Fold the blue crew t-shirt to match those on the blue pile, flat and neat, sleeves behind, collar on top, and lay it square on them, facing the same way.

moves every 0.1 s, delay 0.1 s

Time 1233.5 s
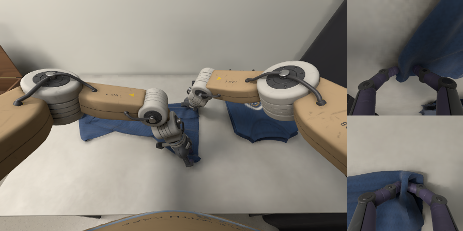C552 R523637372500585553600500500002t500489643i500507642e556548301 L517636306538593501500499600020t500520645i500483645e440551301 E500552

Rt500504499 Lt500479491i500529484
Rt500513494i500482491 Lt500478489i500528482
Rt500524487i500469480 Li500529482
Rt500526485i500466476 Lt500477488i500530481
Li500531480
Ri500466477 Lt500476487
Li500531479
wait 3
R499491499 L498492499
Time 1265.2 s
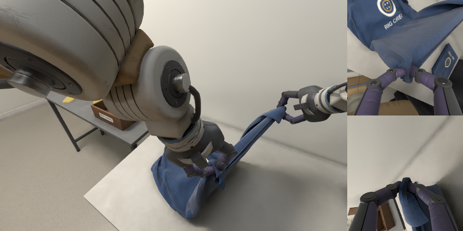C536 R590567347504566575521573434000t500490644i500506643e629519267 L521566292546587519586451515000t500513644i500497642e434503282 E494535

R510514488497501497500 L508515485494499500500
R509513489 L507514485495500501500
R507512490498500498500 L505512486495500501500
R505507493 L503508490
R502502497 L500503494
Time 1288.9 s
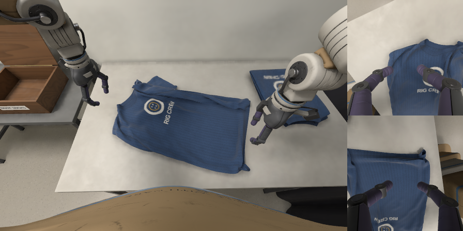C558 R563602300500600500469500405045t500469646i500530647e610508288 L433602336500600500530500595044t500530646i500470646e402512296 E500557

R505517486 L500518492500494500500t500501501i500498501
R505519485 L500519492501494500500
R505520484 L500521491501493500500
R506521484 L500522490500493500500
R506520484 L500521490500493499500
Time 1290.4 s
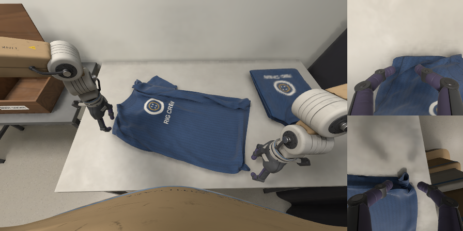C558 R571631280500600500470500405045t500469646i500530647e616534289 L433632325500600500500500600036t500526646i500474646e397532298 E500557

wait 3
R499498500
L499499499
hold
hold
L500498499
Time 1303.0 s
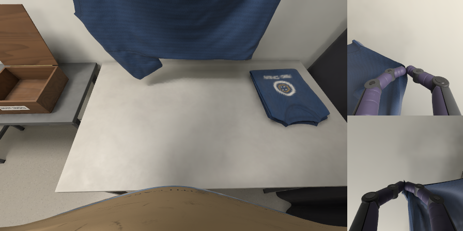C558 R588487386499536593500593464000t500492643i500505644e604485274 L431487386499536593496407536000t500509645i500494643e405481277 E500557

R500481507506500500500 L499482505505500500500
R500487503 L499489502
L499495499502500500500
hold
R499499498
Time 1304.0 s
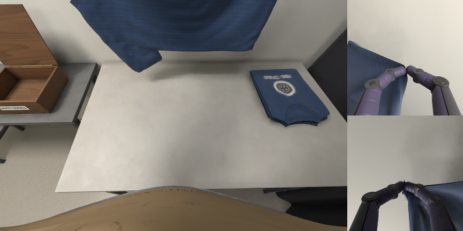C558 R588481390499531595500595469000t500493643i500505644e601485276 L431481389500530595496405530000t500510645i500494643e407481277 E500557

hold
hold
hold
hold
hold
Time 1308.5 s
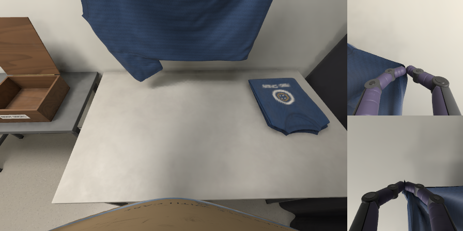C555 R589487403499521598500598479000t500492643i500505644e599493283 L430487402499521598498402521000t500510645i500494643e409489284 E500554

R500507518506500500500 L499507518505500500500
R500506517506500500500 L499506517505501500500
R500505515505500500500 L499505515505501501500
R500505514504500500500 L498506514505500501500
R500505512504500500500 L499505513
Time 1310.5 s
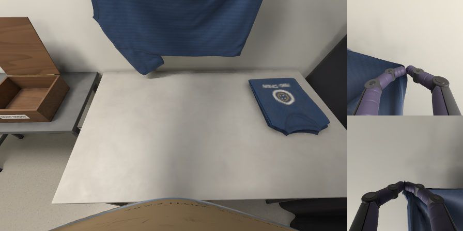C555 R590496417499510599500599490000t500492643i500505644e593503292 L430496416500510600500400510000t500510645i500494643e413499293 E500554

R500516489496500500500 L500516489496500500500e495499498
R499518488496500500500 L499518489496500500500
R499520486495500500500 L499520487495500500500
R500523484493500500500 L499523486493500500500
R500524483492500500500e508499495 L499524485492500500500
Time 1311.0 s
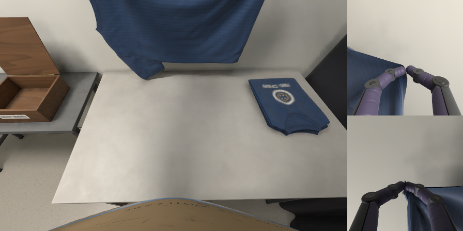C555 R590506412500517599500599483000t500493643i500505644e602504288 L430506411499517599500401517000t500510645i500494643e407498290 E500554

R500526482492500500500 L499526484492500500500
R499526483492499500500 L499527485492500500500
R500528483491499500500 L500528485491500500500
R500529482491500500500 L500529484491500500500
R500529480491500500500 L500529482491500500500
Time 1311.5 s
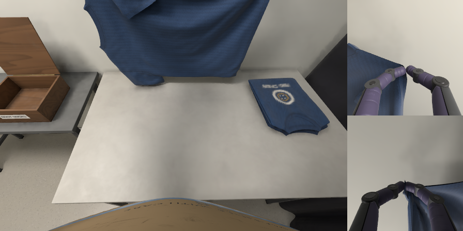C555 R590521404499531595500595469000t500493643i500505644e609504284 L430521404499531595500405531000t500510645i500494643e402499289 E500554

R500528477491500500500 L499528479491500500500
R500526474490500500500 L499527476490500500500
R500524471490500500500 L499525473491500500500
R500524470491500500500 L500524471491500500500e494498495
R500525468491500500500 L500524470490500500500
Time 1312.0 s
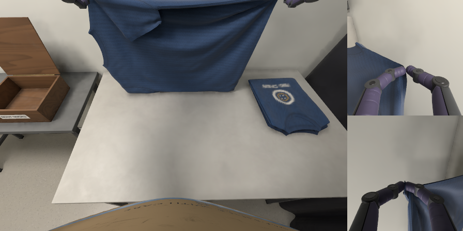C555 R590535393500544590500590456000t500493643i500505644e616506280 L430535395499544590500410544000t500510645i500494643e396500287 E500554

R500525468490500500500e507499492 L500524470490500500500
R500525469490500500500 L500525470490500500500
R500525468490500499500 L499526469490500500500
R500527467489500499500 L499527468490500500500
R500527466489500500500 L500527468490500500500
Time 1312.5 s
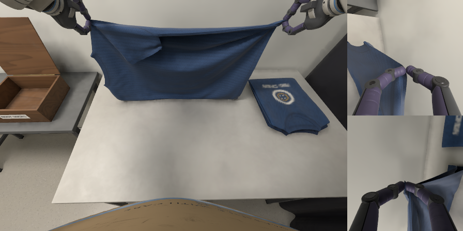C555 R590551376500560580500580440000t500493643i500505644e622507274 L430551378499560580500420560000t500509645i500494643e392500284 E500554

R500527466489500500500 L500527468489500499500
R500527466490500500500 L500527468489500499500
R500527468490500500500 L500527469490500500500
R500527468490500500500t500524485 L499527469490500500500e499502500
R500527468490500500500 L500527469490500500500i500534476
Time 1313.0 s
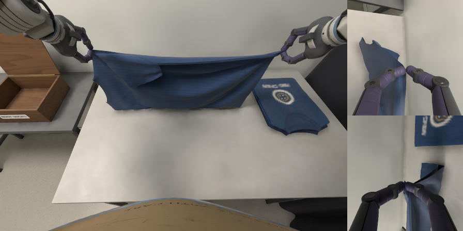C555 R590566358500573568500568427000t500493643i500505644e626510270 L430566361500573568500432573000t500509645i500494643e388503283 E500554

R500526468490500500500e504503496 L500527469491500500500
R500527468490500500500e503503497 L500528468491500500500
R500527468491500500500e504505497 L499527469491500500500
R500527468491500500500 L499527469490500500500
R500526469491499500500 L500526470491500500500
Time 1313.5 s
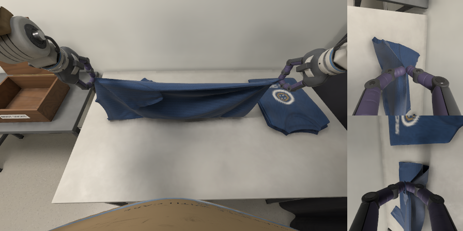C555 R590582341500583555500555417000t500493643i500505644e629513267 L431582345500583556500444583000t500509645i500494643e386505282 E500554

R500527469490500500500 L500526470491500500500
R500527469491500500500 L500526470491500500500
R500526469491500500500 L500526470491500500500
R500525469491500500500 L500526470491500500500
R500526469491500500500 L499527470491500500500
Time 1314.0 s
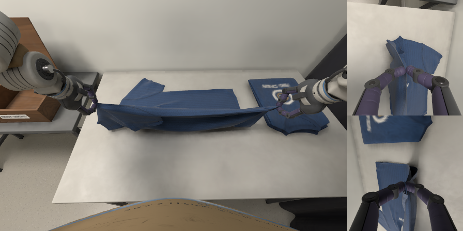C555 R590597325500591542500542409000t500493643i500505644e632518266 L431597329500591542500458591000t500509644i500494643e385510285 E500554

R499526470492500500500 L499526471492500500500
R499525471492500500500 L500525471492500500500e502511506
R500524471493500500500 L500525472492500500500e502511506
R500524472493500500500 L500524473493500500500e502513506
R500524472493500500500 L500524472493500500500
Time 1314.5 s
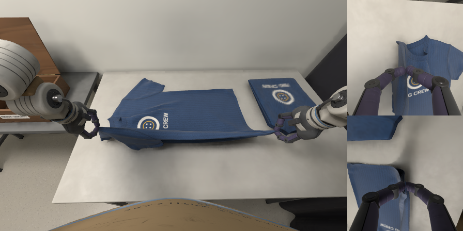C555 R590611309500596528500528404000t500494643i500505644e633524265 L431611314500596528500472596000t500509644i500494643e386516288 E500554

R500523472493500500500 L500523473494500499500
R500523473494500500500 L500524473494500499500
R500523474494500500500e502518500 L499523474494500500500e498524503
R500522475494500500500e502520499 L499522475494500500500e498526503
R500521474494500500500 L500521475494500500500
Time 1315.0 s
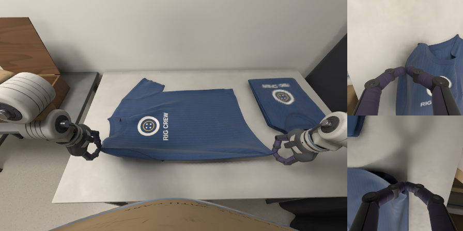C555 R591623296500598518500518402000t500493643i500505644e634531265 L431623301500598518499482598000t500509644i500493643e386526290 E500554

R500520476495500500500 L500520476494500500500
R500519477495500500500e500513499 L500519477494500500500
R500517479495500500500e501514498 L499518480495500500500
R500513484496499500500 L499513485497500500500
R499508490 L500509490498500499500e497511497
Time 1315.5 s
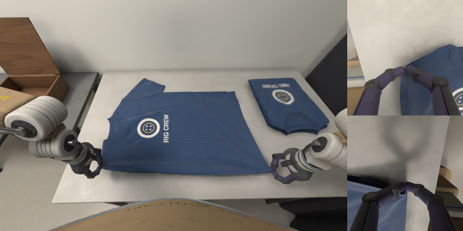C555 R591635283500600507500507400000t500493643i500505644e635539264 L431635289500600507499493600000t500509644i500493643e387537291 E500554

R499506493498500500500 L500506492498500499500e495512495
R499506493 L499506493498500500500e497513496
R500505493498500500500 L499505493498500500500
R500504493498500500500 L500505493498500500500
R500504494 L500505494
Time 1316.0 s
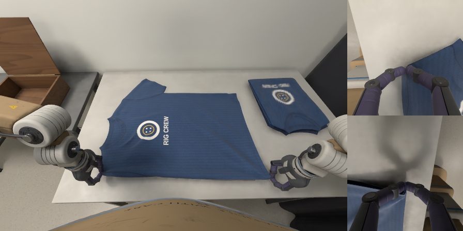C555 R591640279500600503501503400000t500493643i500505644e634541264 L431640284500600503499497600000t500509644i500493643e386543290 E500554

R499504494499500500500 L500504495499500500500
R500502496499500500500 L499502496499500500500
R500500498
hold
L500499499
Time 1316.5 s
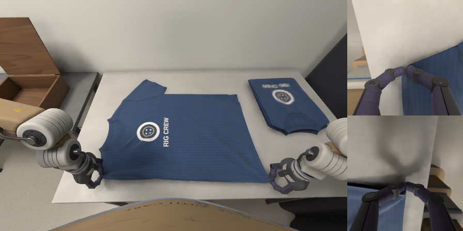C555 R591643276500600500501500400000t500493643i500505644e634542265 L431642282500600500499500600000t500509644i500493643e386545290 E500554

hold
hold
L500499500
R500498500
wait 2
R499499499
hold
Rt500521488i500468478 Lt500476486i500531479
R501498498t500507496i500485491 L499498498t500490494i500515492
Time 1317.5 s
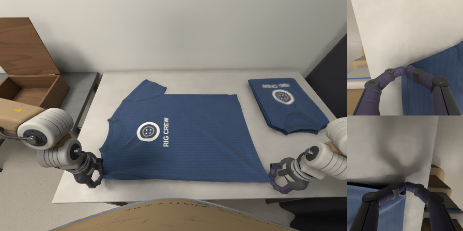C555 R591642277500600500501500400000t500493643i500505644e634542265 L431642282500600500499500600000t500509644i500493643e386545290 E500554

Rt500491502i500507501 Lt500506500i500494501
R501497498t500486503i500516503 L498497498t500512502i500486503
Rt500485503i500517503 Lt500513502i500484503
Rt500491502i500512502 Lt500508501i500489502
Rt500498500i500504500 Lt500502500i500496501
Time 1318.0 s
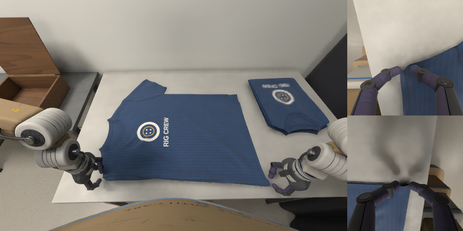C555 R591642276500600500501500400015t500483645i500514646e635542264 L431642282500600500499500600016t500518645i500485645e385544290 E500554

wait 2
Li500501500
R500497499t500491500i500509500 L499497499t500509500i500491500
R501494499 L499495499
R501491499 L498492499
R500490500 L498490499
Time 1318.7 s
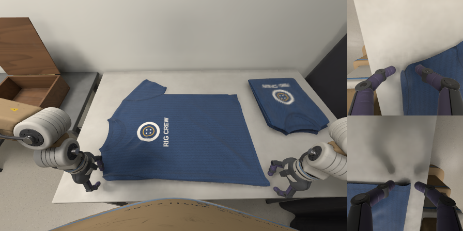C555 R592641276500600500501500400039t500471646i500527646e635542263 L430641282500600500499500600040t500529646i500473647e385544289 E500554

R501489501 L498489500
R501488501i500501500 L498488500
R499487504 L498487504
R496484510 L499485510
R492483516 L501483517
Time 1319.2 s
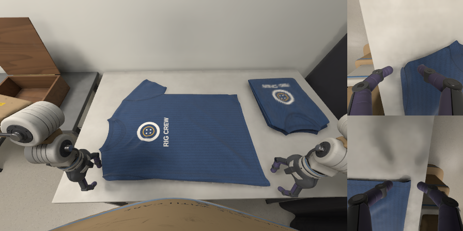C555 R592636277500600501501501400045t500469646i500530646e636539262 L429635282500600500499500600045t500531646i500469647e384539289 E500554

R490483519 L502483521
R489488521 L502488521
R488495520 L503496520
R488499518 L503500518
R488501517 L504501517e508497506
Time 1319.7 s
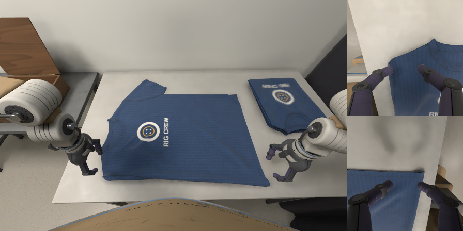C555 R587630287500600500501500400045t500469646i500530646e631536271 L431629293500600500499500600045t500531646i500469647e385534290 E500554

R490501515e486498517 L504500516
R491500514 L503500514
R494499510 L502500509
hold
R499499500 L500499500
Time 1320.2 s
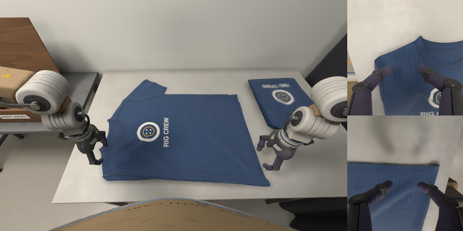C555 R582631295500600500501500400045t500469646i500530646e625535278 L432630301500600500499500600045t500531646i500469647e388533292 E500554

hold
L499499499
R500502499 L498503498
R500509501 L497510497
R500515502 L496515496
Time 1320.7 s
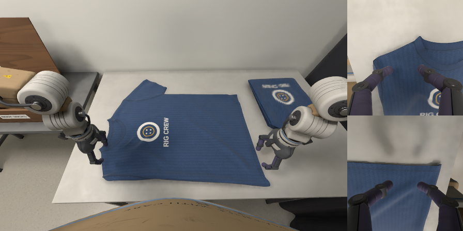C555 R582632296500600500501500400045t500469646i500530646e625535279 L432632301500600500499500600045t500531646i500469647e388533292 E500554

R501516502 L496516497
R501516502 L496516496
R500516502 L496516496
R500514502 L497514497
R500509500 L498510498
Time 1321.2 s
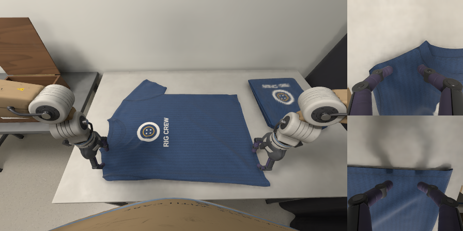C555 R583641298500600500501500400045t500469646i500530646e624541280 L430641300500600500499500600045t500531646i500469647e387540291 E500554

R500506499 L499507498
R500506499 L500505499
R500506499 L500505499
R499505499 L500506499
R499504499 L500505499
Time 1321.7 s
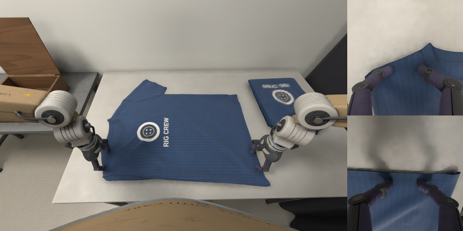C555 R583645298500600500501500400045t500469646i500530646e623544281 L430645299500600500499500600045t500531646i500469647e387543291 E500554

hold
hold
hold
Rt500505500i500496501 Lt500496500i500504500
hold
R500501499t500505500 Lt500496500
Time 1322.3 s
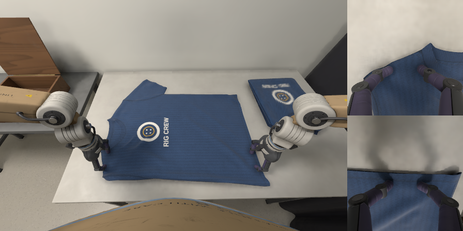C555 R583646298500600500501500400042t500471646i500529646e622544281 L430646300500600500499500600043t500530646i500471646e388544291 E500554

Rt500503500i500496500 Lt500496500i500504500
Rt500506499i500491499 Lt500499500i500501500
Rt500518494i500474491 Lt500489497i500517496
Rt500528488i500462482 Lt500477492i500533487
Rt500520492i500473488 Lt500469486i500542477
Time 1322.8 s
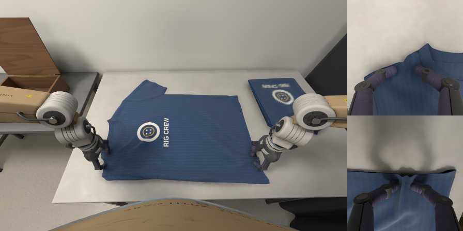C555 R583646298500600500501500400020t500481644i500517644e623544281 L430646300500600501499499600032t500525645i500477645e388544291 E500554

Rt500509498i500490497 Lt500479492i500526487
Rt500507499i500492498 Lt500485494i500518492
Rt500512496i500486494 Lt500482493i500521490
Rt500510496i500487495 Lt500483493i500520490
Rt500507498i500491498 Lt500485494i500518492
Rt500504499i500495499 Lt500489496i500513495
Rt500503500i500498500 Lt500493498i500508498
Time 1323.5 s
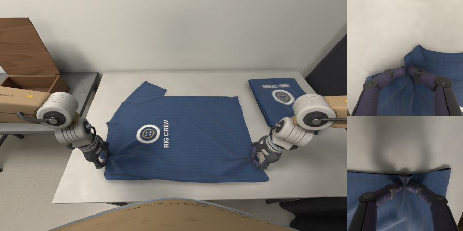C555 R583646298500600500501500400004t500488644i500509643e623544281 L430646300500600500499500600002t500512644i500493642e388544291 E500554

Rt500502500i500499500 Lt500496499i500504500
Ri500498500 Lt500495499i500505499
Rt500512495i500484493 Lt500485493i500518491
Rt500522489i500470483 Lt500475487i500531480
Rt500527484i500464476 Lt500473485i500534477
Rt500527484i500465476 Lt500473484
Ri500465476
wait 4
R500497499 L499497499
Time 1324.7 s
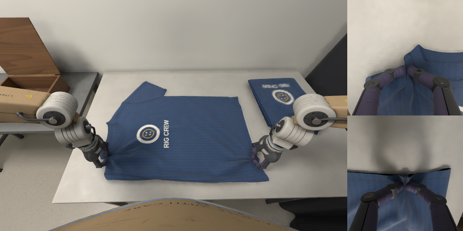C555 R583646298500600500501500400001t500490644i500508643e623544281 L430646300500600501499499600001t500511644i500493643e388544291 E500554

R500493500 L499494500
R500490501 L500491500
R500489501 L500489500
R500488501 L499488501
R500486502 L499486502
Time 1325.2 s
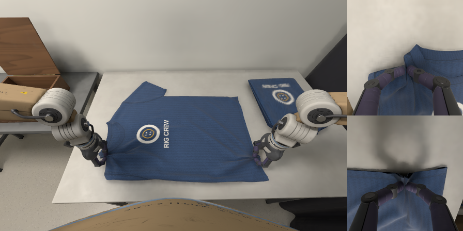C555 R583642299500600500501500400001t500491644i500508643e623542280 L430642300500600500500500600001t500511644i500493643e387542291 E500554

R500483505 L499483506
R500479510e496486505 L499479510
R500477513 L500477513
R500477514 L499477514
R500477514 L499477515
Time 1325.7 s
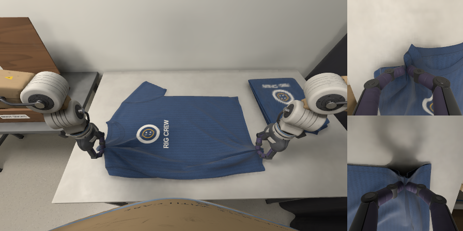C555 R583633304500600500501500400001t500491644i500508643e623536281 L430632305500600500499500600001t500511644i500493643e386535291 E500554

R499477513 L499478514e504482502
R499479512 L500480512e504485502
R500480512 L500480511e503488501
R500483510 L499483510e503491501
R500485508 L499485509
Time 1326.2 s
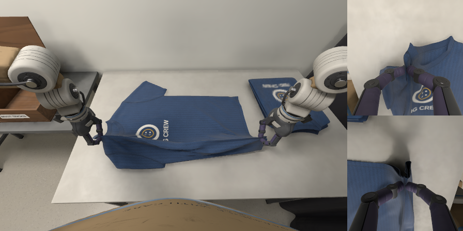C555 R583621311500600500501500400001t500491644i500508643e622530282 L430621312500600500499500600001t500511644i500493643e387527291 E500554

R500491505 L500491505
hold
hold
hold
hold
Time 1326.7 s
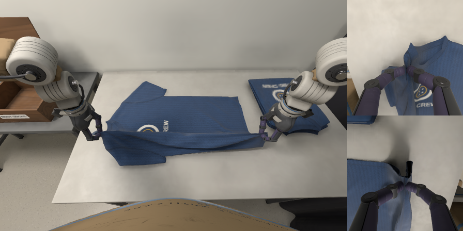C555 R583619313500600500501500400001t500491644i500508643e621528282 L429619314500600500499500600001t500511644i500493643e388525291 E500554

hold
hold
hold
hold
hold
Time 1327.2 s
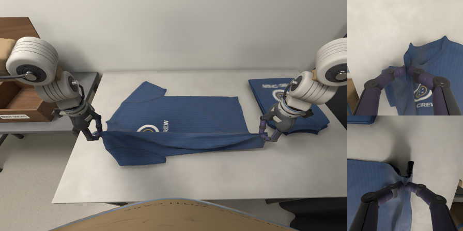C555 R583619313500600500501500400001t500491644i500508643e621528283 L429619314500600500499500600001t500511644i500493643e388525291 E500554

hold
hold
hold
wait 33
R500492504e494491504 L499493504
R500486509e492485505 L499487510
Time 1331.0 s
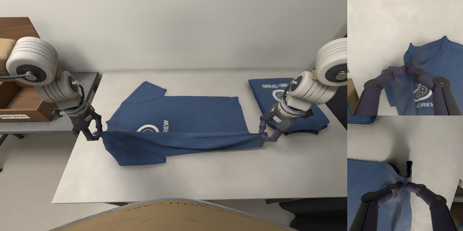C555 R583619313500600500501500400001t500491644i500508643e621528283 L429619314500600500499500600001t500511644i500493643e388525291 E500554

R500482514e490485506 L499483514
R500482515e490488506 L499481515
R500480516e489486506 L499479516e509485503
R500478517e487483507 L499478518e512479502
R500476519e486484507 L499477519
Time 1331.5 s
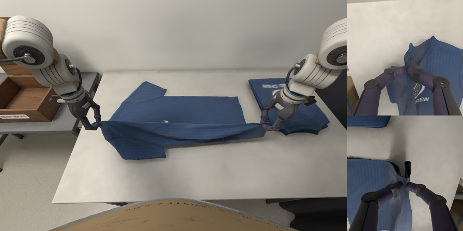C555 R583611320500600500501500400001t500491644i500508643e617520284 L429611322500600500499500600001t500511644i500493643e390520291 E500554

R500476520e484486508 L499476520
R500475521 L499475521
R500475520 L499475521
R500475520e479483508 L499475520
R500476520e476483508 L499476519e522484505
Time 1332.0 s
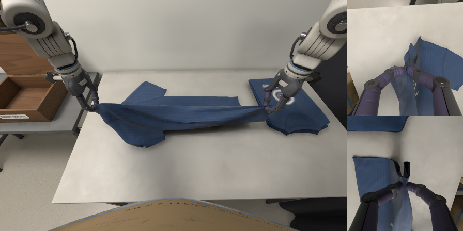C555 R583599332500600500501500400001t500491644i500508643e610512287 L429599333500600500499500600001t500511644i500493643e397512293 E500554

R500475520 L499477519e524484504
R501477518 L499477519
R500479516 L499479517
R500480515 L499480516
R500483513 L499483513
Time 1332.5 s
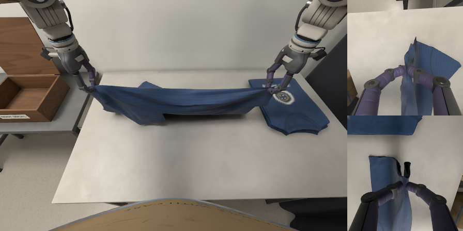C555 R584587342500600500501500400001t500491644i500508643e600505291 L428587344500600500499500600001t500511644i500493643e407505294 E500554

R500485511 L499485511
R500490506 L499491506
hold
hold
hold
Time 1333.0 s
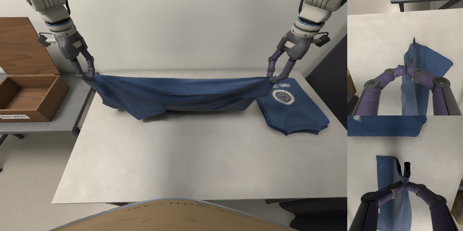C555 R584582348500600500501500400001t500491644i500508643e592504293 L428582349500600500499500600001t500511644i500493643e415504295 E500554

hold
hold
R500500497 L500498497
L500498496
hold
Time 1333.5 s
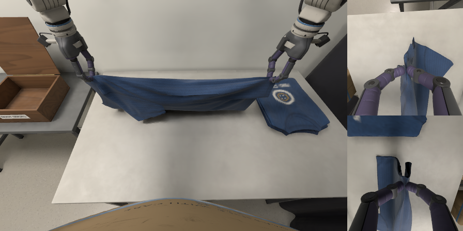C555 R584582348500600500501500400001t500491644i500508643e593504293 L428582349500600500499500600001t500511644i500493643e415503295 E500554

R499498497
L499500498
hold
R500499498
Li500534477
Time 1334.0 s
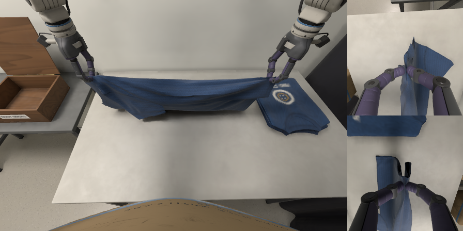C555 R584582347500600500501500400001t500491644i500508643e593504293 L428582349500600500499500600001t500511644i500493643e414503295 E500554

hold
hold
hold
hold
hold
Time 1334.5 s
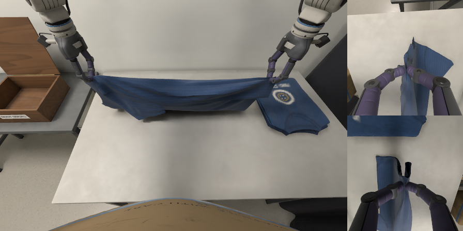C555 R584582347500600500501500400001t500491644i500508643e593504293 L428582349500600500499500600001t500511644i500493643e414503295 E500554

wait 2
R500501494 L499501494
R500503491 L499503491
R500504489 L499504489
R501505488 L500505488
R501506488 L500506488
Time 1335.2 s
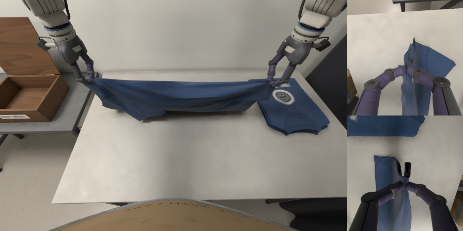C555 R584583345500600500501500400001t500491644i500508643e596504291 L428583347500600500500500600001t500511644i500493643e411503294 E500554

R500505488 L500505488
R500506488 L499506487
R500506487 L499506487
R501506486 L499507487
R501506486 L499507486
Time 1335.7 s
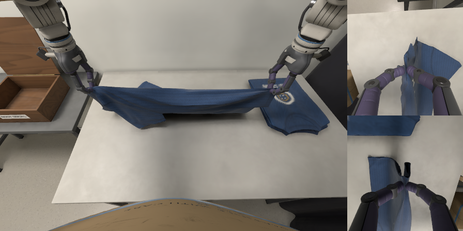C555 R584588339500600501501501400001t500491644i500508643e603505289 L428587341500600500499500600001t500511644i500493643e404504293 E500554

R501507486 L500507485
R501508486 L499507485
R500509485 L499509485
R499512484 L500512484
R500513483 L500513483
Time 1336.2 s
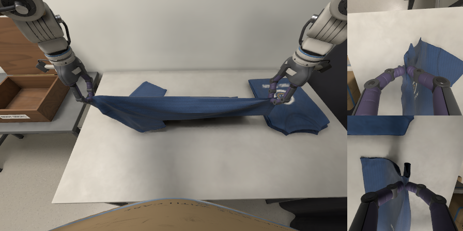C555 R585593332500600501501501400001t500491644i500508643e609507286 L428592334500600501499499600001t500511644i500493643e398506291 E500554

R500514482 L500514482
R500514482 L500514482
R500515481 L500515482
R500514481 L500515482
R500515481 L499515481
